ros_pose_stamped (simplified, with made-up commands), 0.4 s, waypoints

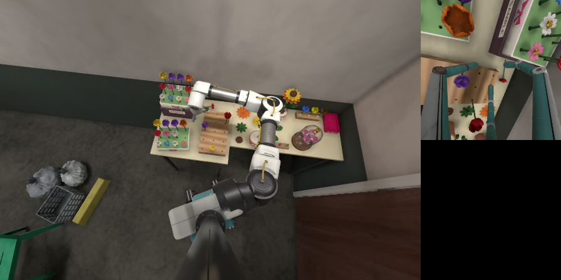R 606 -138 186, 33 -5 -94, 72 -63 29, 70, tips 0 -41 200, 36 21 199, -36 20 200. Base. Camera 31 -27 1177, 34 -12 -93, -34 -94 0
pose: {position: {x: 0.6058, y: -0.1384, z: 0.1864}, orientation: {x: 0.891, y: 0.421, z: 0.141, w: 0.097}}
gripper: {position: 0.0700}
thumb: {thumb_x: 0.0000, thumb_y: -0.0414, thumb_z: 0.1996}
index: {index_x: 0.0362, index_y: 0.0205, index_z: 0.1991}
middle: {middle_x: -0.0358, middle_y: 0.0204, middle_z: 0.1998}
base: {forward: 0.0000, left: 0.0000, turn_left: 0.000}

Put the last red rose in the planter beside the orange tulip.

pose: {position: {x: 0.6840, y: -0.2759, z: 0.1138}, orientation: {x: 0.910, y: 0.387, z: 0.147, w: -0.009}}
gripper: {position: 0.0695}
thumb: {thumb_x: 0.0000, thumb_y: -0.0413, thumb_z: 0.1997}
index: {index_x: 0.0365, index_y: 0.0206, index_z: 0.1991}
middle: {middle_x: -0.0358, middle_y: 0.0204, middle_z: 0.1999}
base: {forward: 0.0000, left: 0.0002, turn_left: 0.000}
